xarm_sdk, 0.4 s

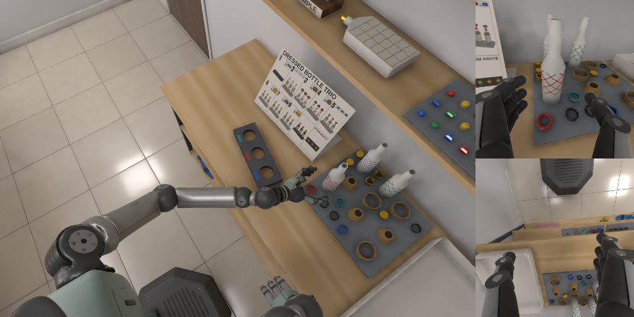R 458 -160 312, 0 0 -100, 0 100 0, 126, tips 0 -75 145, 23 74 147, 0 74 147, -23 74 147. L 823 102 131, 92 -19 -33, -20 -98 -1, 95, tips 0 59 146, 23 -54 147, 0 -54 147, -23 -54 147. Base. Camera 389 -69 1155, 21 38 -90, 85 -53 -3
right.set_servo_cartesian([458.0, -159.8, 311.7, -180.0, -0.1, 180.0])
right.set_gripper_position(850)
right.move_thumb(0.0, -75.3, 145.1)
right.move_index(23.0, 73.6, 146.7)
right.move_middle(0.0, 73.6, 146.7)
right.move_ring(-23.0, 73.6, 146.7)
left.set_servo_cartesian([823.3, 102.3, 130.6, -179.0, -70.5, -12.6])
left.set_gripper_position(642)
left.move_thumb(0.0, 59.3, 145.6)
left.move_index(23.0, -53.7, 146.9)
left.move_middle(0.0, -53.7, 146.9)
left.move_ring(-23.0, -53.7, 146.9)
base.move(0.0, 0.0, 0.0)

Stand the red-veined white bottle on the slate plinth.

right.set_servo_cartesian([457.9, -160.2, 311.8, -180.0, 0.0, 180.0])
left.set_servo_cartesian([832.6, 99.7, 127.9, -179.4, -70.2, -11.7])
left.set_gripper_position(522)
left.move_thumb(0.0, 47.3, 144.7)
left.move_index(23.0, -46.5, 146.9)
left.move_middle(0.0, -46.5, 146.9)
left.move_ring(-23.0, -46.5, 146.9)
